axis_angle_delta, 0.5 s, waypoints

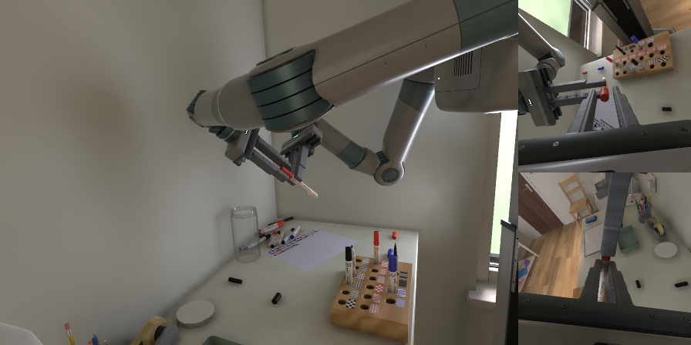R 482 -92 332, 16 82 -55, 74 -47 -48, 15. L 510 -74 357, -66 -33 -68, 16 82 -55, 33. Base. Camera 476 742 530, 12 -97 -21, -99 -11 -8

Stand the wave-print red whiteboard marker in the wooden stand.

right position: 0.0 0.0 0.0; gripper: 1.0
left position: 0.0 0.0 0.0; gripper: 1.0
